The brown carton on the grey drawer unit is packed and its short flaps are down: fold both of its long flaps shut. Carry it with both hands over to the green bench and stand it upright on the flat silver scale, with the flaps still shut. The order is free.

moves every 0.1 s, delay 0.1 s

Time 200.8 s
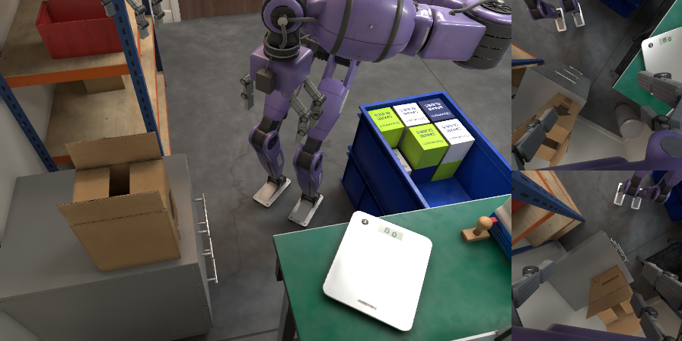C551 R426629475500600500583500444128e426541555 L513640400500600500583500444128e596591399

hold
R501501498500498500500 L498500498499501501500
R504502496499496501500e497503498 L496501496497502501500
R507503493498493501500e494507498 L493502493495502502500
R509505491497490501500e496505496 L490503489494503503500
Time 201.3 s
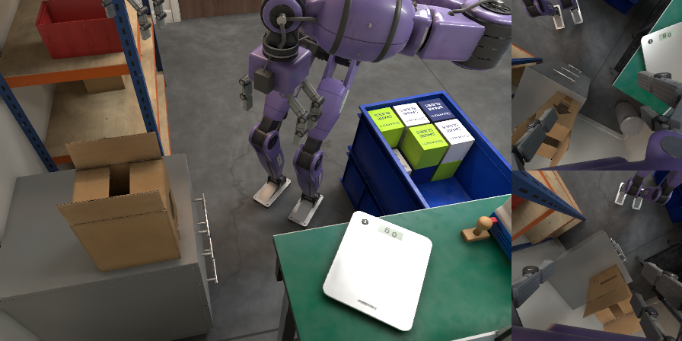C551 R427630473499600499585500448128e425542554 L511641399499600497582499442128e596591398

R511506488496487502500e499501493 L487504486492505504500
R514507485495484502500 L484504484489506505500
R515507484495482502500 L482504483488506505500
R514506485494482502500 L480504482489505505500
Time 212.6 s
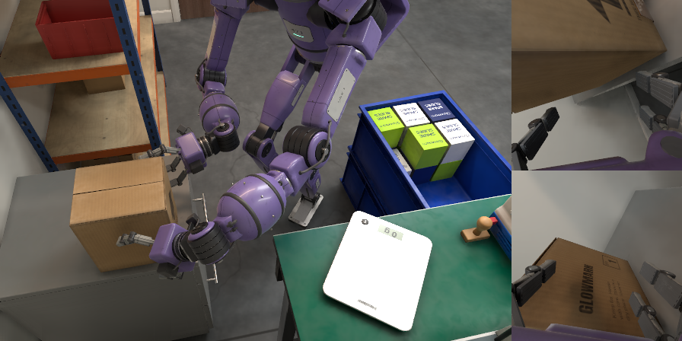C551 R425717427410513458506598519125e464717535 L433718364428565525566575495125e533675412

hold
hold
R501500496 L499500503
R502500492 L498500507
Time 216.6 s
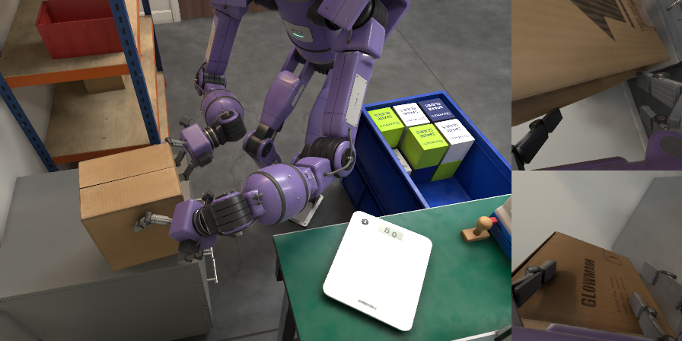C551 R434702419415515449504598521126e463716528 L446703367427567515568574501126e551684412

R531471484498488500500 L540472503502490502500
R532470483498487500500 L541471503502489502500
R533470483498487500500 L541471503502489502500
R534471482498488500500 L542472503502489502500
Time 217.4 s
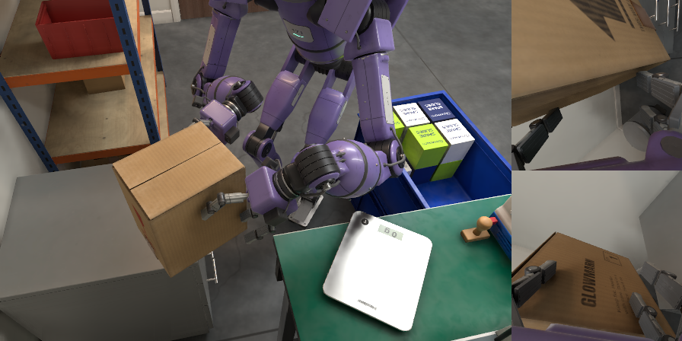C551 R458678408436515424497598522126e462714517 L487680363426566491563574523125e584688414

R540478479498486499500 L545479503501488502500
R541480478498485499500 L546481502501487502500
R543483477498485499500 L546484502501487501500e526502514
R544485476498485499500 L547486502501486501500
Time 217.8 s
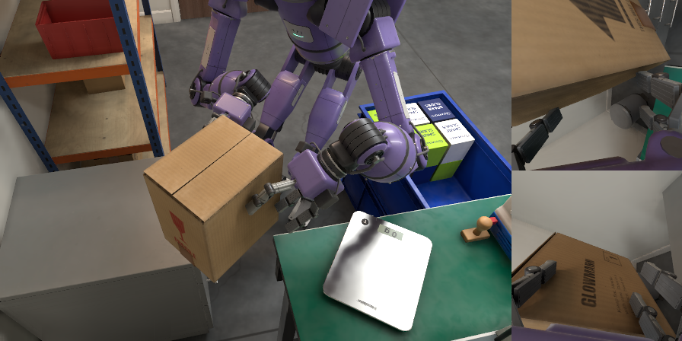C551 R472669399453514413492598521126e462711507 L509671361429566476557574535125e599687418

R546489475498484499500 L548491502501486502500
R548492475498484499500 L548494502501486502500
R549494475499483498500 L548497502501485501500
R550496474499483498500 L549499501500485501500
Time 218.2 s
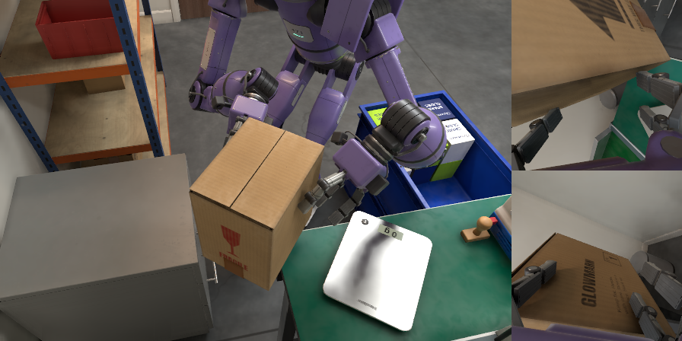C551 R488665389471514405488598518126e463707499 L533666360435566462548575547125e612688426

R552498473498483498500 L549500500500485501500e516508524
R554498472498482498497 L549500500500484501500
R554499472499482498500 L549501500500484501500
R555500473499482498500 L548503500500484501500
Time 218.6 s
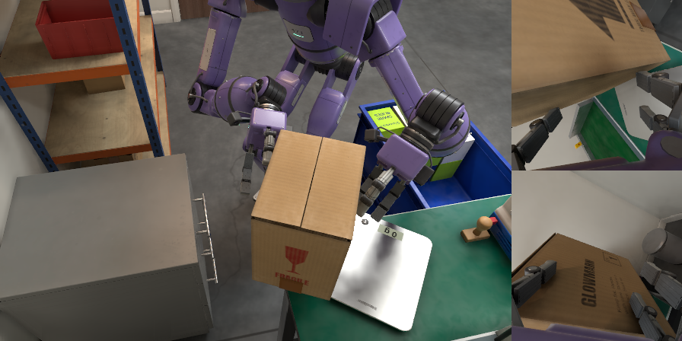C551 R507664377495514401484598515126e463702490 L557666359445566448536575556125e621690436

R554501474499483498500 L545504499500485501500
R551503476499484498500 L540506499500486500500
R546503479499486498500 L534507499500487500500
R541503483499488498500 L528506499500489500500
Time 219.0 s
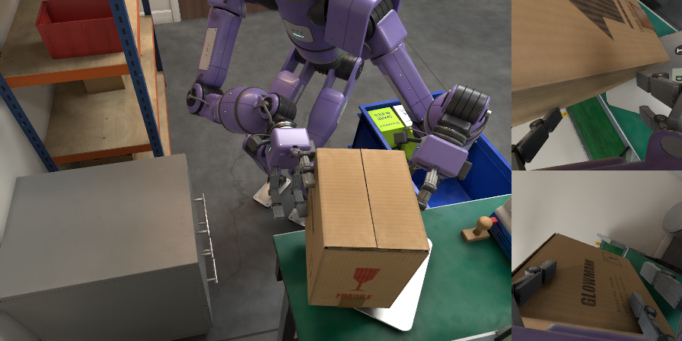C551 R526666364517515403481598511125e465695479 L579668358458566437522574563125e627692446

R536502487499490498500 L522505499500491500500
R530501490499491498500 L517505499500493501500
R525500493499493498500 L512503498500495501500
R520499496499495498500 L506502498500497500500
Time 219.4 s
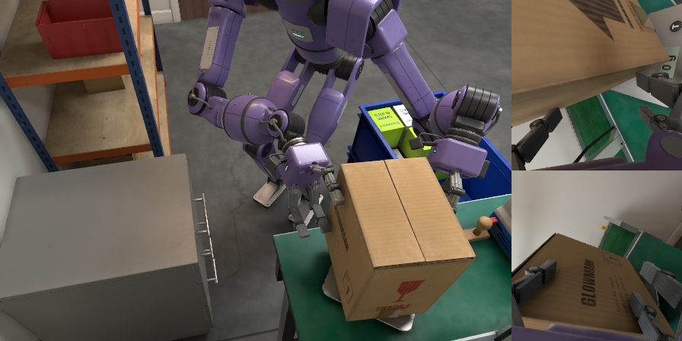C551 R538669356531515406480598509125e467689473 L592670357467566432513574566125e629694452

R514498499 L501501499499498500500
R510497502 L497500500
L495499500500500501500
hold
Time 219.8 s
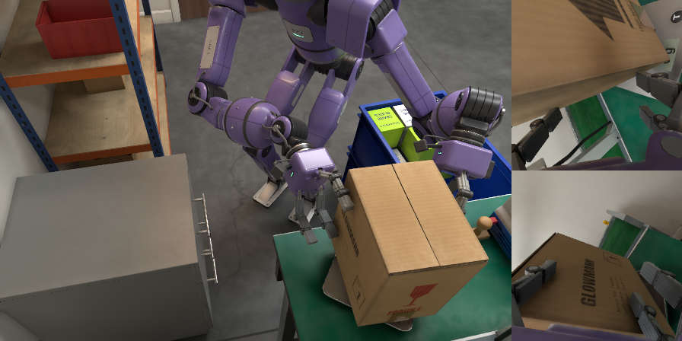C551 R542670354534515407479598508125e467688471 L595671357470566431511574566125e629694453

L495500499
R508501503 L495504499
R508505503 L495508500
R508506502 L495509500
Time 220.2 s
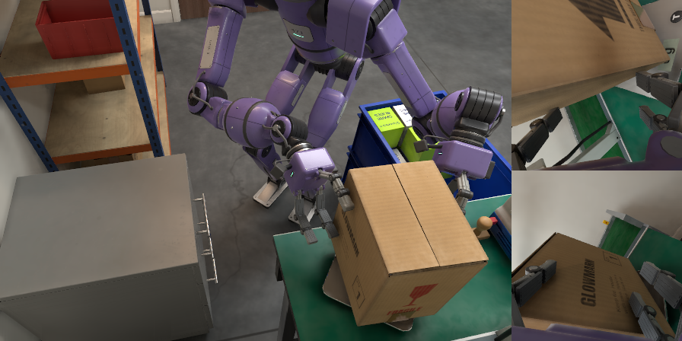C551 R542670354534515407479597508125e467688471 L595672357470566431511574566125e629694453

R508505502 L495508499
R508505502 L495507499
R508504503 L495507500
R508504503 L495507500
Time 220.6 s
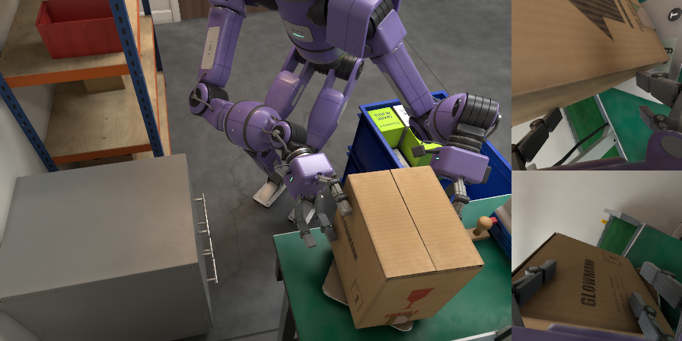C551 R542674354534515407479598508125e468690472 L595676357470566431511574566125e628696456

R508504503 L495507499
hold
hold
hold
